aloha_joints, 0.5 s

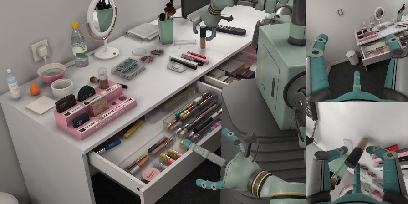R joints 100 123 -95 100 90 -83 -55, 174 -787 96, 24 -44 -87, 56 79 -25, 53, tips 0 -34 146, 30 17 146, -29 17 146. L joints 0 33 50 139 -97 94 -125, 344 266 258, 61 -79 -7, -76 -61 22, 142, tips 0 82 147, 71 -41 147, -71 -41 147. Torso joints 257. Base. Camera 482 1070 953, -2 -83 -55, -100 7 -6
[0.005, 0.573, 0.868, 2.433, -1.702, 1.645, -2.189, 1.00, 0.000, 0.082, 0.147, 0.071, -0.041, 0.147, -0.071, -0.041, 0.147, 1.749, 2.155, -1.660, 1.746, 1.565, -1.457, -0.958, 0.37, 0.000, -0.034, 0.146, 0.030, 0.017, 0.146, -0.029, 0.017, 0.146, 0.257, 0.000, 0.000, 0.000]

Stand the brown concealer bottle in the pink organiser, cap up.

[0.006, 0.573, 0.868, 2.433, -1.701, 1.645, -2.187, 1.00, 0.000, 0.082, 0.147, 0.071, -0.041, 0.147, -0.071, -0.041, 0.147, 1.768, 2.146, -1.690, 1.727, 1.546, -1.437, -0.969, 0.32, 0.000, -0.030, 0.146, 0.026, 0.015, 0.146, -0.026, 0.015, 0.146, 0.256, 0.000, 0.000, 0.000]
